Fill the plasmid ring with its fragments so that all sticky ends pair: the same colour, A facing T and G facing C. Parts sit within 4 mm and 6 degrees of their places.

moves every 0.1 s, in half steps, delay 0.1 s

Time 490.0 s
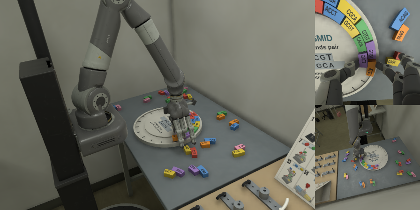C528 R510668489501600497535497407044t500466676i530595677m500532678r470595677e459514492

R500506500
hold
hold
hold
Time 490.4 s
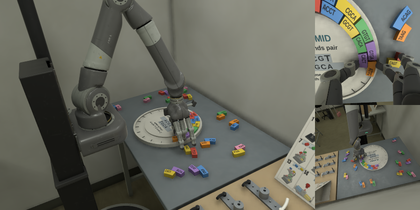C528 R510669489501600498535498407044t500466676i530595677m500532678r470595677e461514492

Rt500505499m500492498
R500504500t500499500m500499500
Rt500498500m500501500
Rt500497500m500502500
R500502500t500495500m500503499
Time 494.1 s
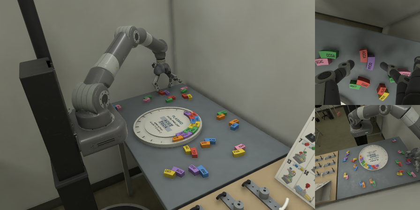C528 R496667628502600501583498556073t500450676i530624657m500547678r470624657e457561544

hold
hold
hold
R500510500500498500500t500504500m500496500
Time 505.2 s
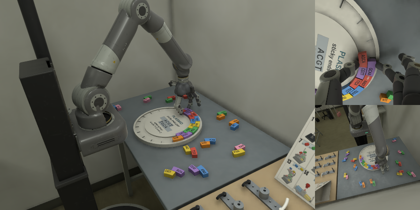C528 R524669550502600502571497571044t500465676i530594676m500532678r470594676e474527504

Rt500498500m500501500
Rt500497500m500502500
Rt500496500m500503500
R498498499t500491500i500509496m500508500r500509496
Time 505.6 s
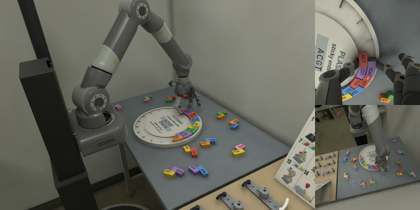C528 R524669550502600502571497571048t500464676i530594676m500535678r470594676e474527504

R498492499t500485500i500516492m500512500r500516492
R500486500t500488500i500521488m500510500r500521488
R500476496500502500500t500493500i500519487r500519487
R502470485500504500500t500498500i500514490r500514490
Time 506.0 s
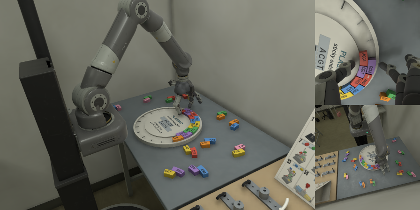C528 R524667550502600502571497570070t500452676i530611667m500545678r470611667e473526504

R500470461500508500500i500510492r500510492
R497474436500512500500
R496482410500518500500
R498492391500524500500
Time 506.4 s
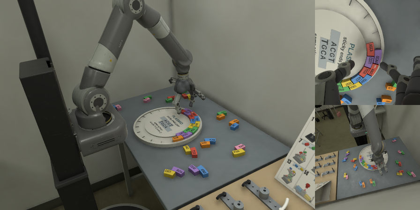C528 R524661540502600502576497565072t500451676i530623658m500546678r470623658e469521498

R498498379499526502500i500501499r500501499
R496500378499526502500
R495500375500526500500
R495500375500526500500
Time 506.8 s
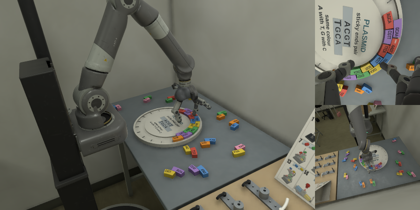C528 R523661513502600502587497549072t500451676i530624657m500546678r470624657e466515486

R497500376499526502500
R496502378497526501500
R495506384497526501500
R495512391499524502500
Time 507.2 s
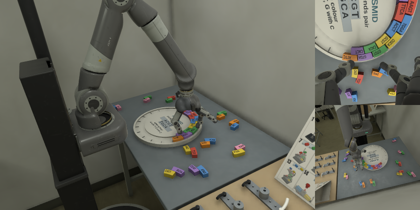C528 R522661486503600501595497530072t500451676i530625657m500546678r470625657e464512476

R498520407499520502500
R498526427498514499500
R499524453498510499500
R499518474
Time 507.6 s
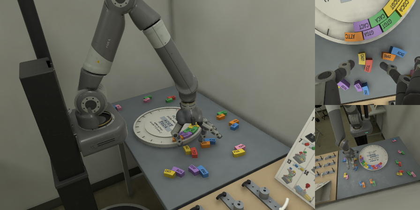C528 R521666467503600501599497517072t500451676i530625657m500546678r470625657e467512469

R500510488
R500506496
hold
R500500500500502500500
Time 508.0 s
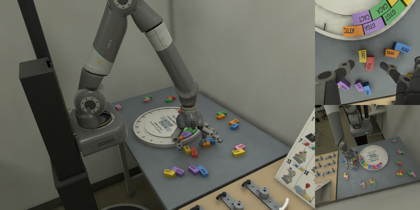C528 R521668465503600501599497516072t500451676i530625657m500546678r470625657e470513468

hold
hold
hold
R498510503t500505500m500495500
R495520504
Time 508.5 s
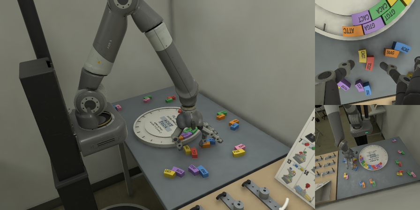C528 R521668465503600501599497515072t500451676i530625657m500546678r470625657e470513468

R495524504m500495500
R498522503t500505500m500495500
R499516502t500505500m500495500
R500508500t500505500m500495500
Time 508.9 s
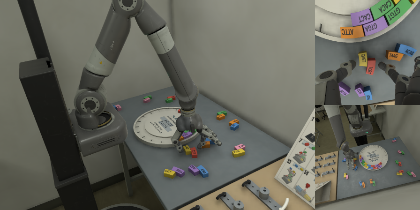C528 R521672466502600501599498515063t500455676i530625657m500541678r470625657e474516468

Rt500505500m500495500
Rt500505500m500495500
R500500500t500505500m500495500
Rt500505500m500495500
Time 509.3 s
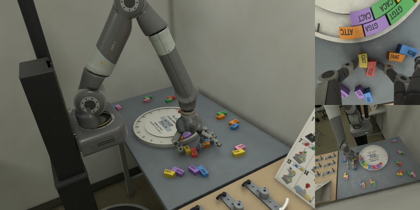C528 R521673466503600501599497515052t500461676i530625657m500536678r470625657e475516468

R500492500t500505500m500495500
R500480500t500501500m500497499
R500464504t500504499i500496503m500491498r500496503
R499454513500496500500t500508498i500493506m500486496r500493506
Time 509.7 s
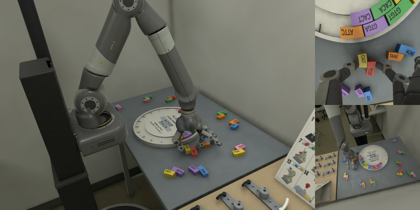C528 R521672466503600501599497515046t500464676i530625657m500533679r470625657e473515468

R498454536500488500500t500510498i500493506m500485496r500493506
R496462560500482500500t500511498i500492506m500485496r500492506
R494476587499474502500i500492506r500492506
R493488604499470502500i500492506m500485496r500492506
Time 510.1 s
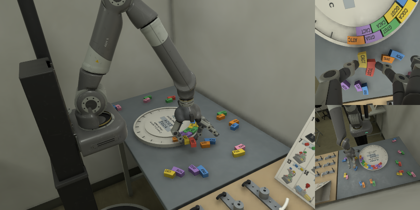C528 R520662473503600501597497523044t500464676i530617663m500531678r470617663e464511470

R494496614500466500500i500492505r500492505
R493500618500466500500i500492505r500492505
R493500618500466500500i500492505r500492505
R493500618503464499500i500492505r500492505
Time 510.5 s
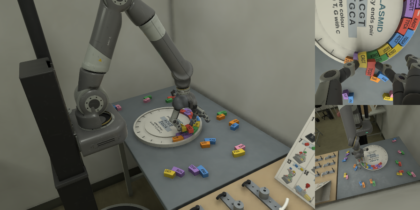C528 R518661498502600501589498546044t500465676i530608669m500531678r470607669e463511478

R491500617503464499500i500492504r500492504
R494500616500466500500i500493503r500493503
R493500618500466500500
R494500616503466499500i500496502r500496502
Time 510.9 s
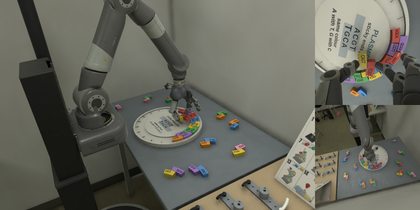C528 R517661523502600501573498568044t500465676i530598675m500531678r470598675e464515488

R493500609503468499500
R492504599502470501500
R496508580502476501500
R496510560501482498500
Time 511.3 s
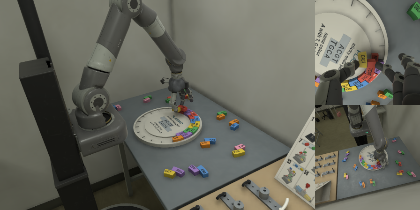C528 R515661548501600502554498584044t500465676i530595676m500531678r470595676e467520498

R498508536501488498500
R498506520
R500502507502498501500
R500502500
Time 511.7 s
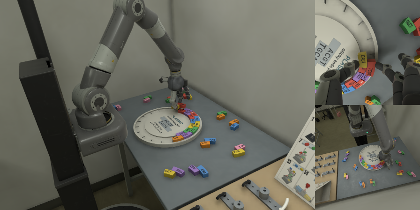C528 R515663557501600502546498589044t500465676i530594677m500531678r470594677e469523503

hold
R500500500
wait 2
R497502501
R496508502
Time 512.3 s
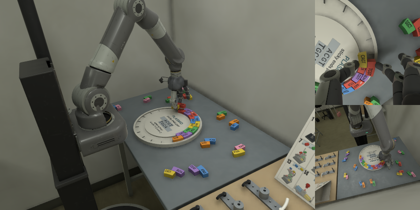C528 R515663557501600502545497589044t500465676i530594677m500531678r470594677e470524503

R496516502
R499522502
R500522500
R500518500
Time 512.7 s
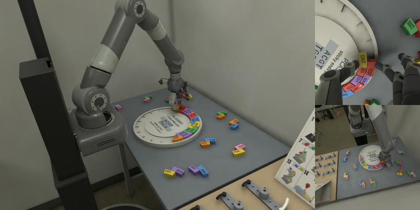C528 R514667558501600502546498589044t500465676i530594677m500531678r470594677e471525504

R500512500
R501506498
hold
hold
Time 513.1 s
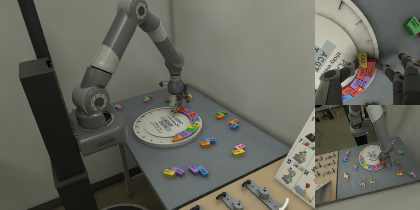C528 R514669558501600502546498589044t500465676i530594677m500532678r470594677e472527505

hold
R500502500t500505499m500492499
Rt500499500m500499500
Rt500498500m500501500
Rt500497500m500502499
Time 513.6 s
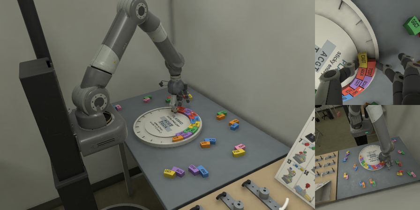C528 R514669558501600502546498589045t500464676i530594677m500533679r470594677e472527505

Rt500496500m500503499
R500498500t500491500i500509496m500508499r500509496
R500492500t500484500i500519490m500513500r500519490
R501486498t500488500i500520489m500511500r500520489
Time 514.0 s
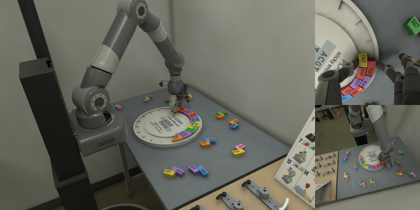C528 R514669558501600502546498589056t500459676i530598675m500538678r470598675e472527505

R503476495t500493500i500516490m500506500r500516490
R507470488500498500500t500499500i500510492m500502500r500510492
R519470467500492500500i500506495r500506495
R534474444500486500500i500505496r500505496
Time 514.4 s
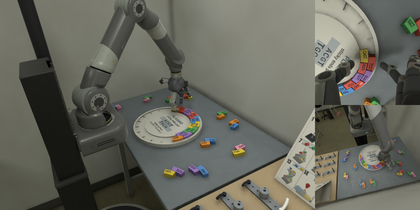C528 R515664556501600503544497590072t500451676i530616664m500546678r470616664e470524503

R550484420500482500500i500504496r500504496
R560492403500478500500i500505496r500505496
R565498394500474500500i500506495r500506495
R567498391500474500500
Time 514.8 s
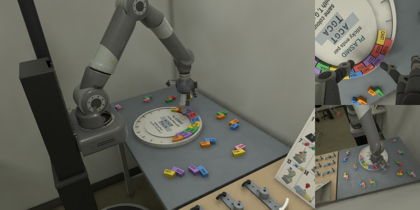C528 R527661537501600503530497595072t500451676i530621660m500546678r470621660e473521492

R567500391499476502500
R566500393500474500500e528506451
R568500394498474499500e525508452
R566500393498474499500e528512447
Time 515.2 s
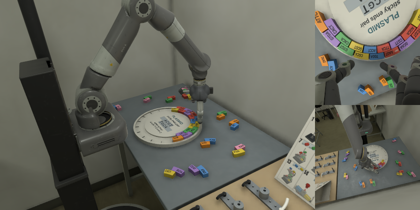C528 R541661514500600503510497599072t500451676i530624658m500546678r470624658e480521479

R565502390500474500500
R567500391500476500500
R566500393498476499500
R565502394498474499500
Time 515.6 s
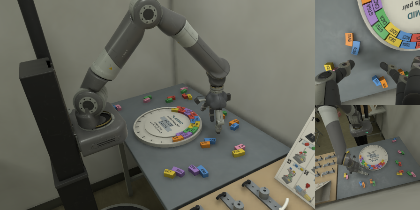C528 R556661490499600503491497600072t500451676i530624658m500546678r470624658e486524466

R564508396498474499500
R560512403500478500500
R550520420500482500500
R540526438499486497500
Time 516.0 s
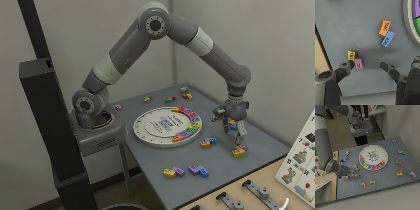C528 R570663467498600503473497596072t500451676i530624658m500546678r470624658e493531455

R526524459499490497500
R514518476498494499500
R506510490
R502506497
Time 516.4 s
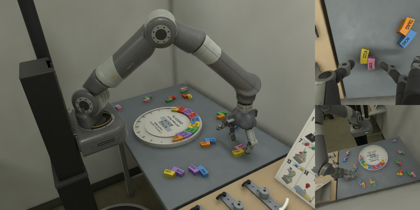C528 R575667459499600503466497594072t500451676i530624658m500546678r470624658e498537449

hold
hold
hold
R498508503t500505500m500495500
R497518505
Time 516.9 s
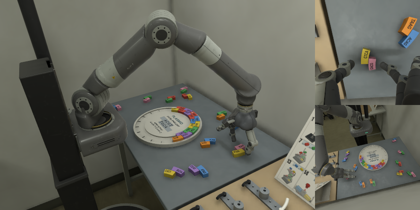C528 R575668459499600502466498594072t500451676i530624658m500546678r470624658e498538449

R495524504t500505500
R496524502t500505500m500495500
R500518500t500505500m500495500
R500510500500502500500t500505500
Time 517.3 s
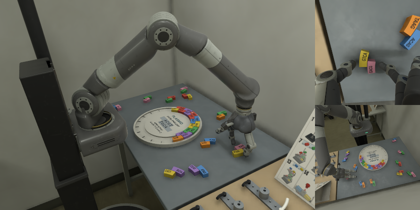C528 R574672460499600502466498594063t500456676i530624658m500542678r470624658e500539449

Rt500505500m500495500
Rt500505500m500495500
Rt500505500m500495500
R500498500t500505500m500495500
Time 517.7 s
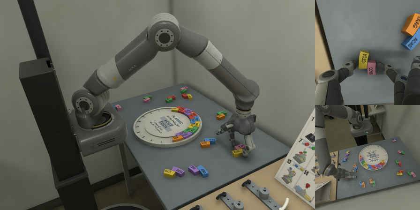C528 R574674460499600502467498594052t500461676i530624658m500536678r470624658e501540450

R500490500t500505500m500495500
R500480500t500501500m500499500
R498464503500504500500t500504499i500499500m500493498r500499500
R492454509500510500500t500508498i500496504m500488497r500496504
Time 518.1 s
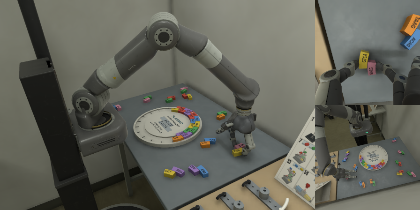C528 R574672460499600502467498594046t500464676i530624658m500534678r470624658e500539450

R483454525500524500500t500510497i500492507m500485496r500492507
R469462542502542501500i500492506r500492506
R456474560500562500500t500510497i500492506m500485496r500492506
R447488573499576502500t500510498i500493505r500493505
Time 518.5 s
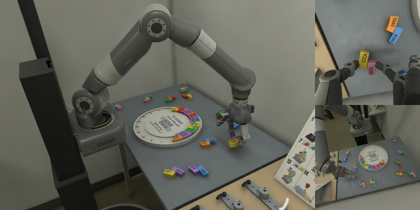C528 R570662465500600503485497599044t500465676i530616664m500532678r470616664e494532454

R443496583499582502500i500492505r500492505
R443498583500582500500
R443498580500582500500i500495503r500495503
R443500580500582500500i500494503r500494503
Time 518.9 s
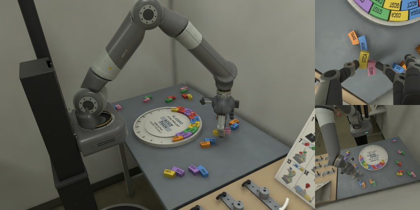C528 R558661482501600502544497590044t500465676i530607671m500532678r470607671e486525467

R443500580502580501500
R444498578502580501500i500495503r500495503
R444498578499582502500i500495502m500484496r500495502
R445500579499580502500
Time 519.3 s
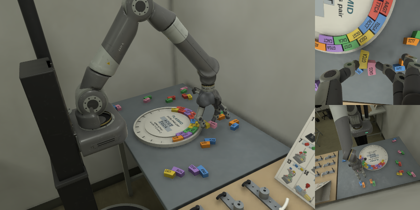C528 R546661500503600502588497547044t500465676i530601674m500532678r470601674e478520481

R444502581500580500500
R445500579500580500500i500497501r500497501
R443498580500582500500
R442498582500584500500
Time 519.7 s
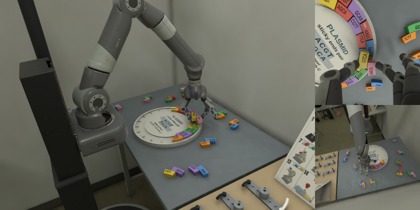C528 R534661517502600500599497487044t500465676i530597675m500532678r470597675e469519494

R442500582500586500500
R442500582500586500500
R443500583500584500500
R443500583500584500500
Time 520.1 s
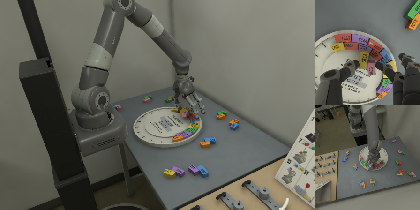C528 R521661535502600498571497429044t500465676i530595676m500532678r470595676e458520507

R444502581500582500500
R447504576500576500500e446520554
R457506563503564499500e453520547
R466510547502550501500e465518533
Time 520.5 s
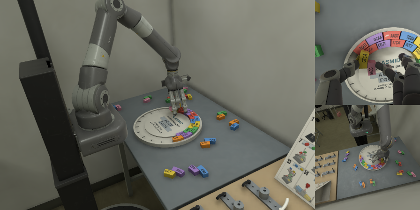C528 R509661553500600497516497401044t500465676i530595676m500532678r470595676e446524519

R478510531500534500500e481516521
R488508516500518500500
R493504508500508500500
R498502503502504501500
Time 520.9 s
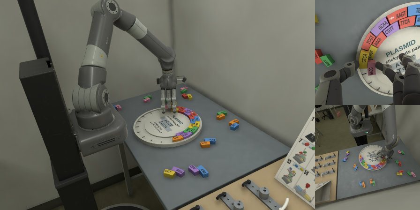C528 R503663561500600497488497401044t500465676i530595676m500532678r470595676e441527525

hold
hold
hold
R500502500
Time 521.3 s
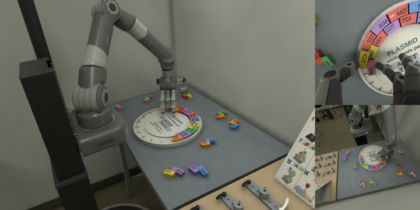C528 R503663561499600498486498401044t500465676i530595676m500532678r470595676e441528525

R500506500498502499500
R500516500
R499524502
R500524500
